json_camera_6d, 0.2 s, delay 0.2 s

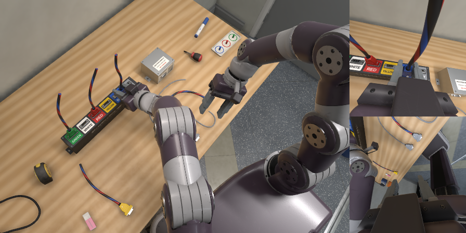R 116 -18 866, -40 66 64, 92 23 33, 54. L -204 -100 1030, -70 -32 63, 64 -67 37, 27. Camera 1065, 10 -40 -91
{"right": {"position": [0.116, -0.018, 0.866], "rotation": [-0.079, -0.714, 0.696, 0.915, 0.225, 0.335], "gripper": 0.054}, "left": {"position": [-0.204, -0.100, 1.030], "rotation": [-0.310, -0.665, -0.679, 0.640, -0.674, 0.368], "gripper": 0.027}}

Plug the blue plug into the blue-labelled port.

{"right": {"position": [0.116, -0.017, 0.866], "rotation": [-0.079, -0.713, 0.696, 0.915, 0.225, 0.334], "gripper": 0.054}, "left": {"position": [-0.227, -0.110, 1.051], "rotation": [-0.316, -0.665, -0.677, 0.636, -0.678, 0.368], "gripper": 0.000}}
